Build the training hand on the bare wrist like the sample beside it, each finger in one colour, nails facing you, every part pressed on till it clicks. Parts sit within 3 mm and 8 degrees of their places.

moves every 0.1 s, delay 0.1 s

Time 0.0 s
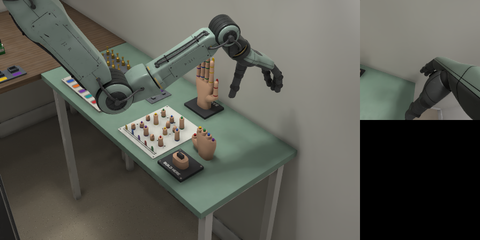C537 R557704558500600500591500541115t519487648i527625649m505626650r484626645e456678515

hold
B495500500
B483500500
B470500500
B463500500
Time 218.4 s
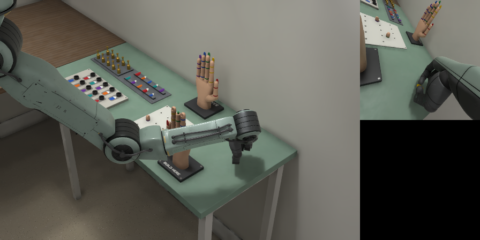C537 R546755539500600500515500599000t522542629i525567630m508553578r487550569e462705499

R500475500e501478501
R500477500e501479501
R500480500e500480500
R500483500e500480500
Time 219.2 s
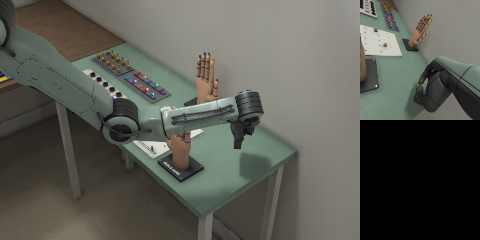C537 R546743539500600500515500599000t522542629i525567630m508553578r487550569e462691499

hold
hold
B497500500
B486500500
R499499500 B472500500
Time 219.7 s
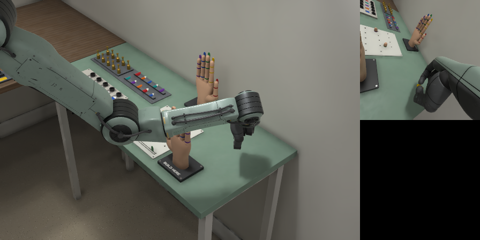C537 R546743539500600500515500599000t522542629i525567630m508553578r487550569e460691498

B462500500
B459500500
B464500501
B477500501
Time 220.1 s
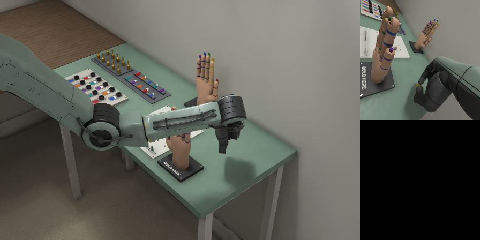C537 R530742532500600500515500599000t522542629i525567630m508553578r487550569e444692491

B491500500
hold
hold
hold
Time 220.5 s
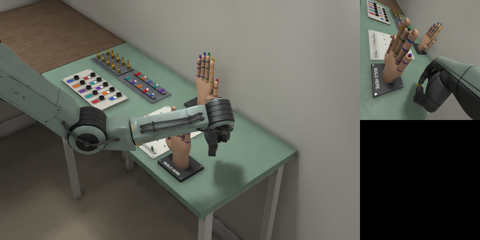C537 R527743531500600500515500599000t522542629i525567630m508553578r487550569e442692490

hold
R500488500500502501500
R502477501501505503500
R504465501501508505500
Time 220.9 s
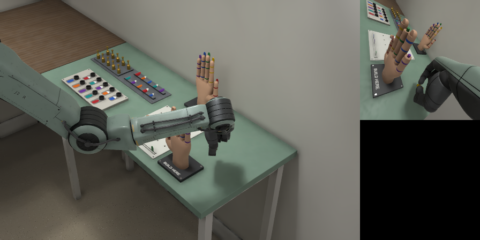C537 R527739531499600500517500598000t522542629i525567630m508553578r487550569e443691490

R503458500501509507500
R503454500501509507500
R503455500502509506500
R503456501502510506500
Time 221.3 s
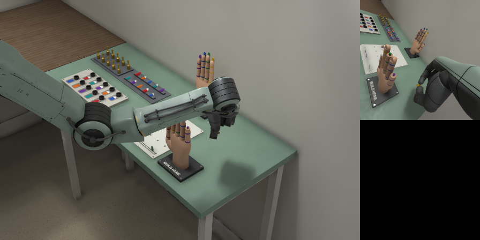C537 R528721531490599503530500595000t522542629i525567630m508553578r487550569e448686490

R503456501502510507500
R500459502502509506500
R496463502503508506500
R494474503504509507500
